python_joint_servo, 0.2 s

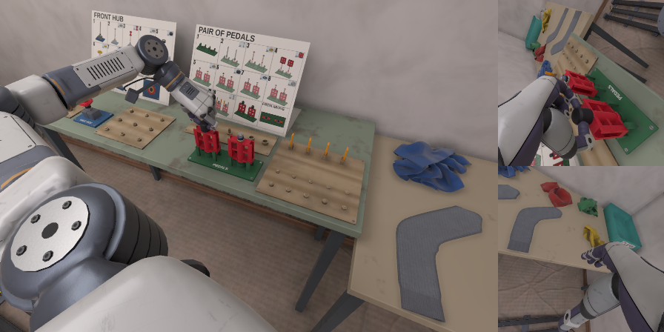R joints 62 101 -41 120 -89 72 -156, 425 -441 254, 0 0 -100, 100 0 0, 96, tips 15 -12 123, 21 106 124, 4 106 125, -13 107 122, -28 104 102. L joints 102 102 -103 90 125 -74 -100, 397 559 112, 30 8 -95, -24 97 0, 12, tips 17 -28 106, 17 -65 108, 6 -45 64, -10 -42 57, -22 -42 52. Torso joints 676. Base. Head 47 46. Camera 104 58 533, 47 51 -72, 74 -68 0
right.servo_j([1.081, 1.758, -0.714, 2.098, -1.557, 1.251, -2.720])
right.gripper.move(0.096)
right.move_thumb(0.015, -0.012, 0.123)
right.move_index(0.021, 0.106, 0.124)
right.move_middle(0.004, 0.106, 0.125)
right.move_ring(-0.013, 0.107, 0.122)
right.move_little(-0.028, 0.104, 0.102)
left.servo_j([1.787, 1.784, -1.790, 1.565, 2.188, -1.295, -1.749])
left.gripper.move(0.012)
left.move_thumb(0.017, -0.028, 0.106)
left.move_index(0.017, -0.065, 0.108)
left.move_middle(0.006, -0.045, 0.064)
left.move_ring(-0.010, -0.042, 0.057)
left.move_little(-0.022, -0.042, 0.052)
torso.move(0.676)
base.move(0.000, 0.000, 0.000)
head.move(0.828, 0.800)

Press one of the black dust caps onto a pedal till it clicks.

right.servo_j([1.080, 1.747, -0.707, 2.097, -1.564, 1.262, -2.714])
left.servo_j([1.776, 1.776, -1.813, 1.550, 2.200, -1.276, -1.774])
left.gripper.move(0.000)
left.move_thumb(0.022, -0.060, 0.087)
left.move_index(0.025, -0.034, 0.084)
left.move_middle(0.006, -0.045, 0.063)
left.move_ring(-0.010, -0.043, 0.056)
left.move_little(-0.022, -0.042, 0.051)
